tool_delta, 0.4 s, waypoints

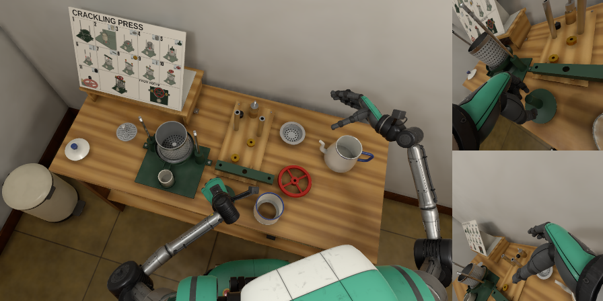R 338 879 515, -90 43 12, 13 -1 99, 96, tips 15 -12 123, 21 106 124, 4 106 125, -13 107 122, -28 104 102. L -16 1131 321, 9 100 4, 48 -1 -88, 27, tips 15 -18 124, 15 -76 125, 6 -44 74, -10 -40 66, -22 -39 60. Base. Camera 1202, 0 92 40, 100 0 0

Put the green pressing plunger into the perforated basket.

R500500500 L500500500500500500484t500489500i500512500m500500500r500500499l500500500 B500500500
